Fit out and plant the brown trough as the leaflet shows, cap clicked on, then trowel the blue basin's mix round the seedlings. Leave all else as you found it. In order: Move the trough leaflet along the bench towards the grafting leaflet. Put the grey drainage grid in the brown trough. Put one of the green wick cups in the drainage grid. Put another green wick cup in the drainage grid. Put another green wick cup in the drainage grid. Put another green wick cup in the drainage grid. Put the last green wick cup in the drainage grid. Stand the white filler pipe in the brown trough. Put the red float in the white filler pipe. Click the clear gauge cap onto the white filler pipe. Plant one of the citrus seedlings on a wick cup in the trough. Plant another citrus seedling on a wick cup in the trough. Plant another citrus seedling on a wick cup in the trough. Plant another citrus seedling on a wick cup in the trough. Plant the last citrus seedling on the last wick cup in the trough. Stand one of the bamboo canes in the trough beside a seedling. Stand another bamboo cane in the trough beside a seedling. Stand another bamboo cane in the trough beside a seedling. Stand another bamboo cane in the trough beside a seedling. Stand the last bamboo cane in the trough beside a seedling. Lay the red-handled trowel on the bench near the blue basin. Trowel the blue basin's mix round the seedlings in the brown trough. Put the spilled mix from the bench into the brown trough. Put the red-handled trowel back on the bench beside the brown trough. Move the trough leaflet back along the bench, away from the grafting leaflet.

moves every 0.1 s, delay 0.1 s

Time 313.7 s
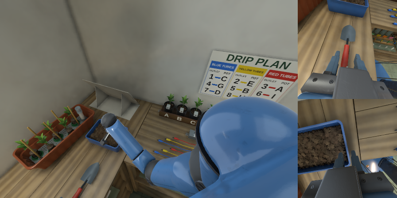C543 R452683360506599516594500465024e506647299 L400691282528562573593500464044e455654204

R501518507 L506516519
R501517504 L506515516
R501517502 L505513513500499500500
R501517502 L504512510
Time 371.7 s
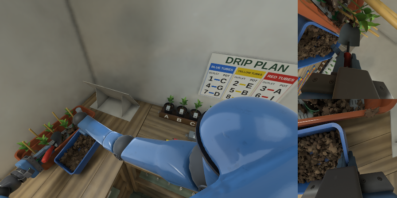C543 R404689372493597523548483586008e474622314 L367663334530520593468410530022e414644232

hold
hold
hold
hold
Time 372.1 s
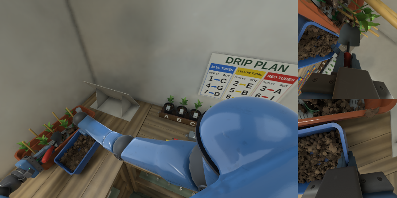C543 R404689372493597523547483586008e474622314 L367663334531520593468410530022e414644232

hold
hold
hold
hold
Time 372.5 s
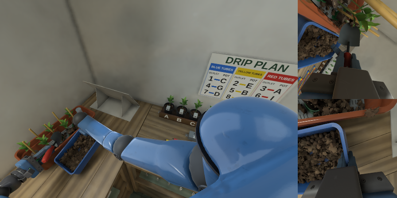C543 R404689372493597523548483586008e474622314 L367663334531520593468410530022e414644232

hold
hold
hold
hold
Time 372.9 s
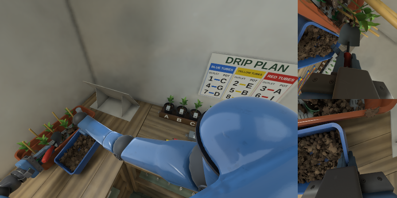C543 R404689372493597523547483586008e474622314 L367663334531520593468410530022e414644232

L502495493501505506500
L503491488501509513500
L502492488501511515500
L501495491502511515500
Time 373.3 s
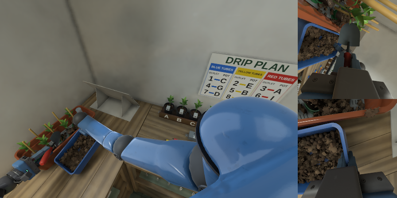C543 R404689372493597523547483586008e474622314 L368661330536524590482407531022e413644232

L500497493502511515500
L500499493501511514500
L500500493501511514500
L500500493502511515500
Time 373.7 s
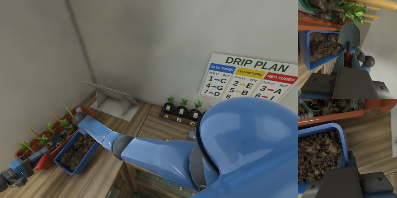C543 R404689372493597523547483586008e474622314 L367661327545531584509405530022e408641233

L501501493502511515500
L501501493502511515500
L500502492501511515500
L499503492501511515500
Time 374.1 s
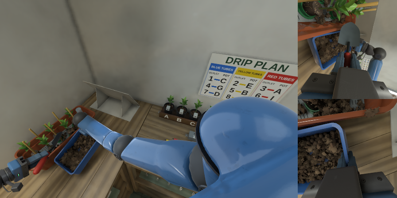C543 R404689372493597523548483586008e474622314 L367662324551539577536409523022e405639235

L500503493502511515500
L500504493502511514500
L500504492501511515500
L500504492501511515500
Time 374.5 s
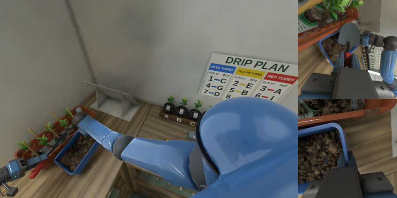C543 R404689372493597523547483586008e474622314 L367664321553550569558420513022e403637237

L500505492501511515500
L500506492502510515500
L500507491502510514500
L499508491501511514500
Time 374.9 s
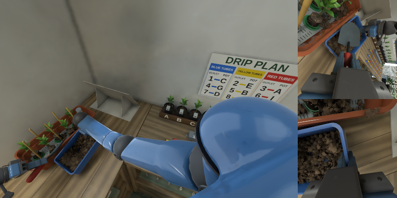C543 R404689372493597523547483586008e474622314 L366667318551560562577436500022e403637237

L499509492501511515500
L499510491501511515500
L498512491501511515500
L497513491502511515500
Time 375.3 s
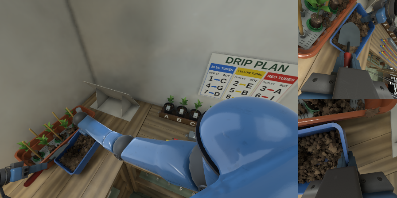C543 R404689372493597523547483586008e474622314 L365672314546570554588455484022e404638237

L497515491502511515500
L498517493501510515500
L500518499502510515500
L503517506503510514500
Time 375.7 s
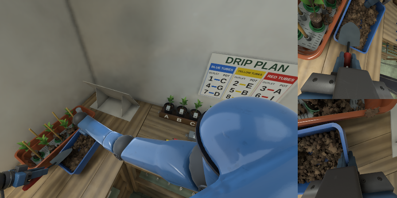C543 R404689372493597523547483586008e474622314 L364679311537579549592477468022e407640236

L507514517503509512500
L511510527505508511500
L514507531506506508500
L515506531507504504500
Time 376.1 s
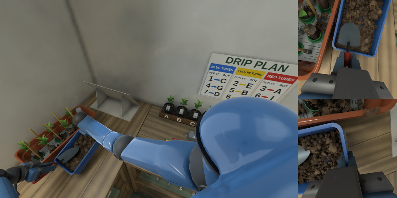C543 R404689372493597523548482586008e474622314 L368686320530581550589496454022e411641238

L516504531509502500500
L518504532510501497500
L518502531508500496500
L517500529507499496500
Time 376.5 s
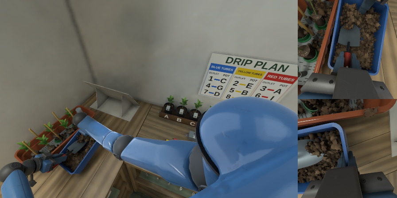C543 R405689372494597524548482586009e474621314 L375688334533573560587500451022e412640242

L511496514505499498500
L505492496503500499500
L504491484504500498500
L505491477506500497500
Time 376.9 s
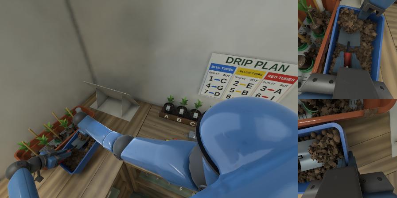C543 R404689372493597524548482586009e474621313 L378686338535568565588501452022e413640243

L501492474506500497500
L496493472505501497500
L493496472
L492498474501500499500
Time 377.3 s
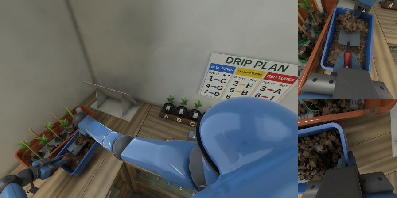C543 R404689372493597523548483586009e474622314 L378683327538561569587501452022e417645235

L495498484
hold
hold
L501498500501500500500
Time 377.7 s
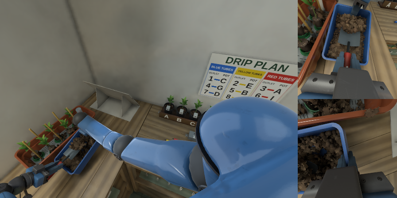C543 R404689372493597523548483586009e474622314 L376683321538561570588500452022e417646231

hold
hold
hold
hold
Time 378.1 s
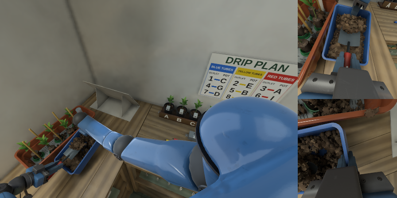C543 R404689372493597523548483586009e474622313 L376683321538560570588501452022e417646231

hold
hold
hold
hold
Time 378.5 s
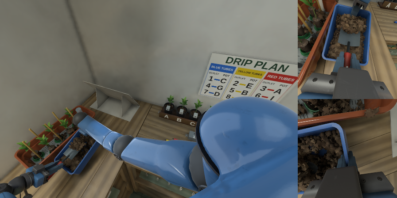C543 R404689372493597523548483586008e474622314 L376683321538560570588501452022e417646231

hold
hold
hold
hold
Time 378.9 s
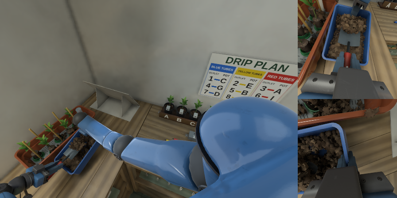C543 R404689372493597523548483586008e474622314 L376683321538560570588501452022e417646231

hold
L496487496499498501500
L491475495499495502500
L489477500500489503500
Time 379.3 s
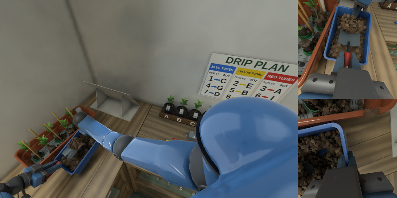C543 R404689372493597523548483586008e474622313 L375679320536561570589501454022e417646230

L488485506500484503500
L484491511499483499500
L480495513497484495500
L477500514495488490500
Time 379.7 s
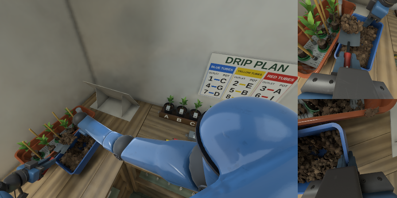C543 R404689372493597523548483586008e474622314 L368674324519563575597501476022e419647230

L477504513494492486500
L482503511494493485500
L490500508494493485500
L498496506493492485500
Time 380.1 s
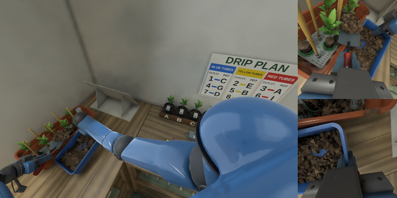C543 R405689372493597523548483586008e475622313 L359676329522566572597478490022e410641237

L502494504493492485500
L505494504493492485500
L505494505493492486500
L505494504493492486500
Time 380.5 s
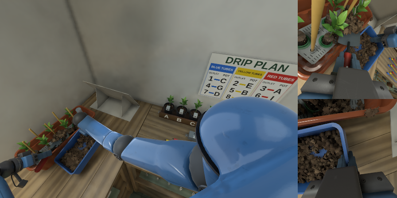C543 R404689372493597523548483586008e474622314 L359674332529568567590456506022e405636242

L504493504493492485500
L504493503494491485500
L505493503496490485500
L505492501498490485500
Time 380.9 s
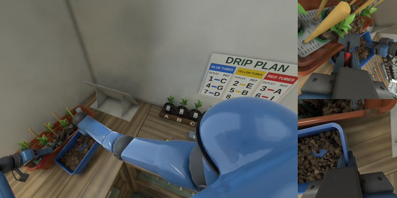C543 R404689372493597523548483586008e474622313 L361672334536567565575438523022e402633245

L505491500499490485500
L505492500500490486500
L505492500501489486500
L504491499501488485500
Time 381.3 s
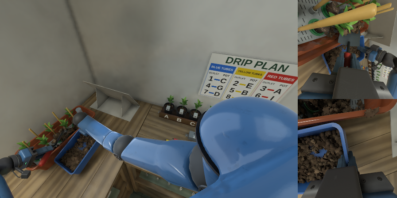C543 R404689372493597523548483586008e474622314 L363669335540560570555424534022e402633244

L504491499501488486500
L505492499502489486500
L504492499503490485500
L503493498503490485500
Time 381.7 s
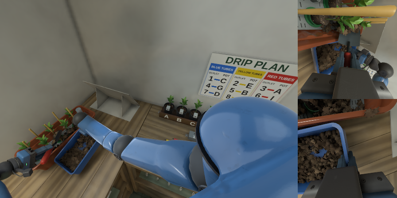C543 R404689372493597523548483586008e474622313 L365665335539550578529413541022e405637240

L503494498503490485500
L504496498503491484500
L504497499504491484500
L503498499504491484500
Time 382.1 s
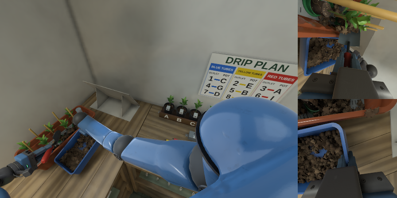C543 R404689372493597523548483586008e474622314 L366664334537537585501408539022e408640237

L503498498504492484500
L503498498504493484500
L502498498504493485500
L501499498503495491500
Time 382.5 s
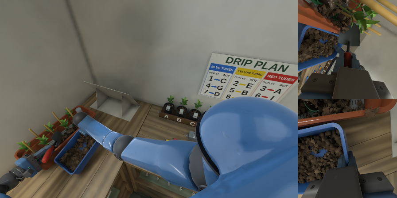C543 R404689372493597523548483586008e474622314 L367663334534523591474409532022e411643234

L501499499
hold
hold
hold
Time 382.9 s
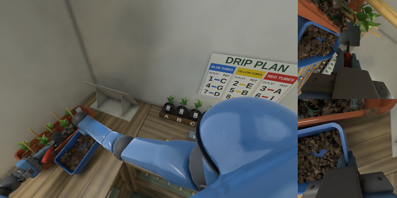C543 R404689372493597523548483586008e474622314 L367663334532519593468410530022e413644233

hold
hold
hold
hold
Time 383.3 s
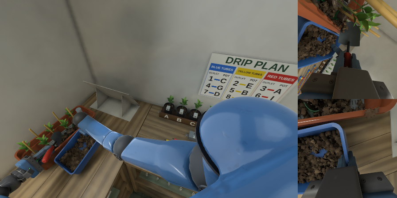C543 R404689372493597523548483586008e474622314 L367663334532520593468410530022e413644233

hold
hold
hold
hold
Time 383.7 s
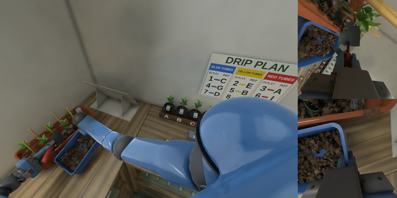C543 R404689372493597523548483586008e474622314 L367663334532520593468410530022e413644233

hold
hold
hold
L503497493501505506500
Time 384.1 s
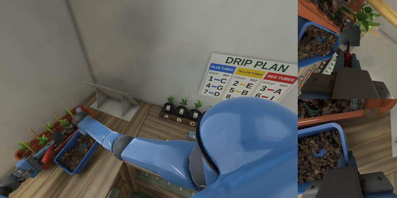C543 R404689372493597523548483586008e474622314 L367663334532520593468410530022e413644233

L506496487501510513500
L506497486502511515500
L505499488502511514500
L504500490502512514500
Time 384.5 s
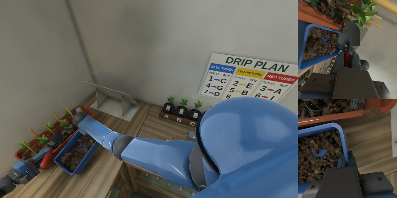C543 R404689372493597523547483586008e474622314 L369663329541524588489405531022e412643232

L504502491502512515500
L504503490502511515500
L503502490502511514500
L503502490502511514500
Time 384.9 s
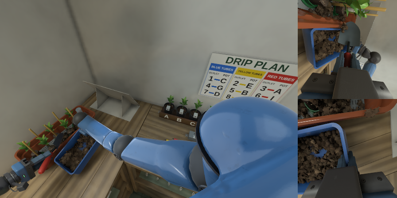C543 R404689372493597523547483586008e474622313 L370664325549532581516405527022e409642233

L504503490502511515500
L504504490502511515500
L503504491502511514500
L502504491502511514500
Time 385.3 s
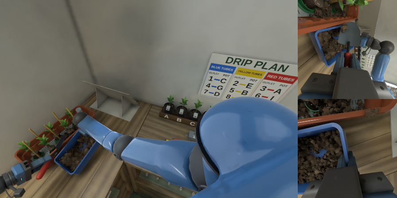C543 R404689372493597523548483586008e474622314 L372666321554541573541411519022e407641234

L502505490502512514500
L503505490502512515500
L503506490502511515500
L503506490501511514500
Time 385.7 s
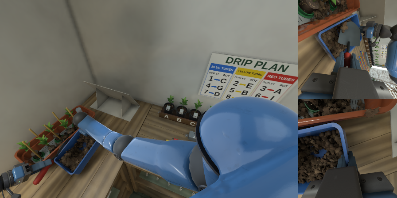C543 R404689372493597523547483586008e474622314 L372669316556552565563423507022e406640234

L502506491502511514500
L502506491502511515500
L502507491502511515500
L501507490502511514500
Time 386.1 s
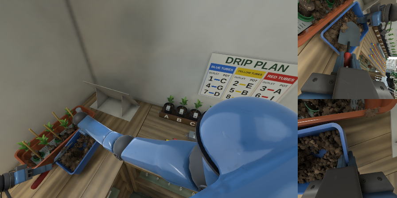C543 R404689372493597523547483586008e474622314 L373672312554563557579439493022e407641234

L501508490502511514500
L501508490502511514500
L501509491502511515500
L501509491502511515500
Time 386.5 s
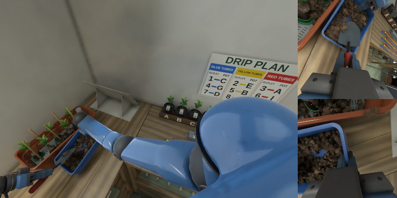C543 R404689372493597523548483586008e474622314 L373676308548572550588458477022e410642234

L502509491502511514500
L503510492502511514500
L504510496502511514500
L509510509503508513500
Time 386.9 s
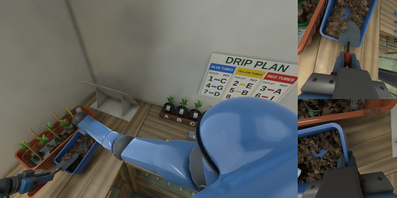C543 R404689372493597523547483586008e474622314 L374681305539580545589479460022e414644232

L515510523504505512500
L518509528506503509500
L519508529507502506500
L519507530508501502500
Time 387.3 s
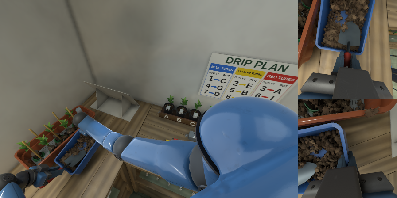C543 R404689372493597524547482586008e474622313 L380686315529582549588497452022e420647232

L518504531509500497500
L519502531509500495500
L517501529507500496500
L508498516505500497500
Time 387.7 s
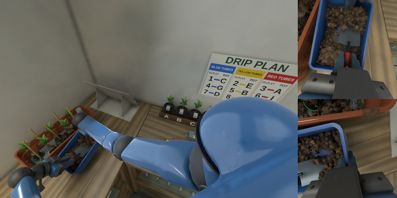C543 R405689372493597524547482586009e474622313 L388688329532574559588500452022e423647234

L498493502504501498500
L488490495505500497500
L482489494508500496500
L481492489507500496500
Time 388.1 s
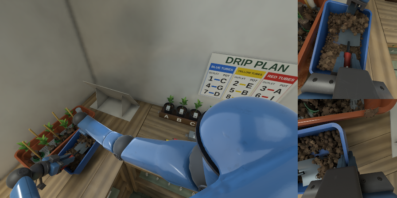C543 R404689372493597523548483586009e474622313 L385685330536568564587499452022e421646235

L482495483505500498500
L484496479503500499500
L486497480
L492498487
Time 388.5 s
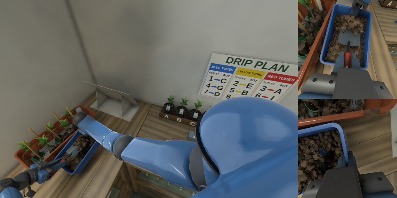C543 R404689372493597523548483586008e474622313 L378683323538562568587500451022e418646232

hold
hold
hold
L500498500
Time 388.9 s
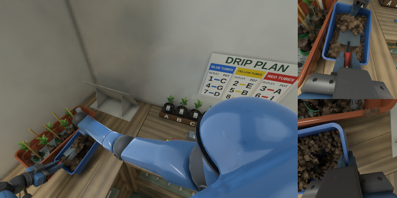C543 R404689372493597523548483586008e474622314 L376683321538562568587500451022e417646231

hold
hold
L501499499
hold
